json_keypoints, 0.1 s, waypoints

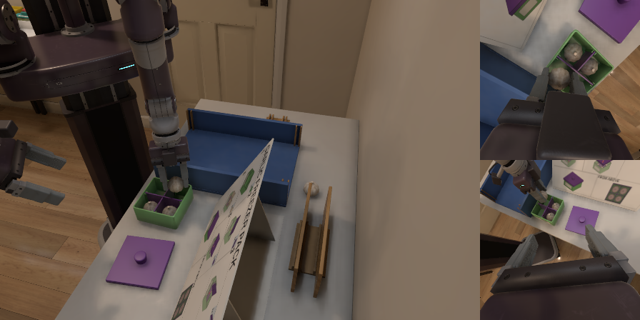R 391 -167 245, 11 67 -73, 98 -20 -4, 94. L 368 81 87, 20 -7 -98, -33 -95 0, 43. Base. Camera 1029 -83 751, -65 36 -67, 49 87 -2
{"right": {"points": [378.2, -247.6, 332.9, 335.2, -155.5, 247.4, 446.8, -178.2, 242.8]}, "left": {"points": [344.0, 88.9, 204.2, 358.0, 51.4, 86.8, 378.5, 110.8, 87.1]}, "base": [0.0, 0.0, 0.000]}

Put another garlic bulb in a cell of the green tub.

{"right": {"points": [379.8, -247.3, 333.0, 335.3, -155.8, 247.5, 447.3, -176.9, 242.7]}, "left": {"points": [343.8, 88.7, 195.5, 359.3, 55.3, 78.1, 377.0, 106.5, 78.4]}, "base": [0.2, 0.6, -0.001]}
